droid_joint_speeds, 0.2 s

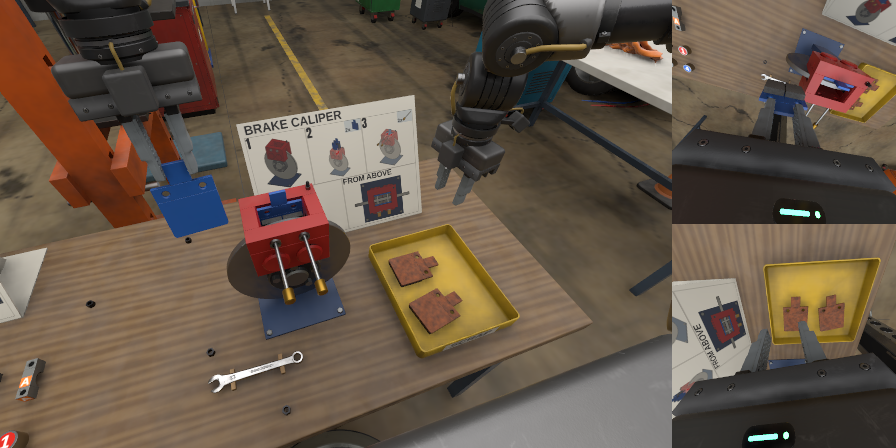R joints 124 47 -125 113 -73 17 -131, 481 -360 213, 0 0 -100, -98 -20 0, 40. L joints 139 7 -116 94 -68 55 0, 462 78 386, -14 -1 -99, 10 -100 0, 26. Torso joints 703. Base. Camera 125 -22 616, 63 -19 -75, -29 -96 0

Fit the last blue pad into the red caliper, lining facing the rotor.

[-0.01, -0.01, 0.00, -0.02, 0.00, 0.01, 0.00, 0.64, 0.15, -0.52, 0.25, -0.26, 0.10, -0.13, 0.29, 0.82, -0.001, 0.000, 0.000, 0.00]
